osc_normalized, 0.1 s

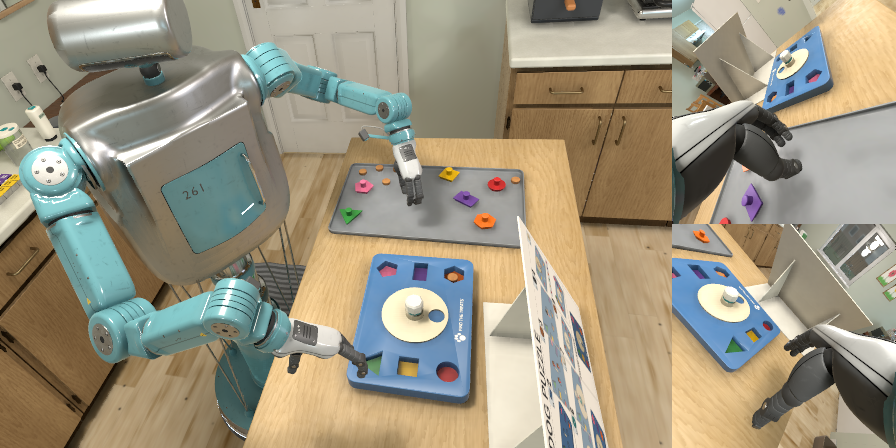R 542 -74 162, 0 0 -100, 70 71 0, 96, tips 15 -12 123, 21 106 124, 4 106 125. L 288 414 83, 1 0 -100, -91 41 -1, 32, tips 15 -23 124, 23 -70 126, 6 -70 125. Base. Camera 931 -263 883, -60 41 -68, 66 74 -14

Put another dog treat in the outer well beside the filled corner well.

[0.000, 0.000, 0.000, 0.000, 0.000, 0.000, -1.00, 0.000, 0.000, 0.000, 0.000, 0.000, 0.000, 0.000, 0.000, 0.000, -0.142, 0.063, -0.010, -0.001, 0.000, 0.058, 0.33, 0.000, 0.000, 0.000, 0.000, 0.000, 0.000, 0.000, 0.000, 0.000, 0.000, 0.000, 0.000]
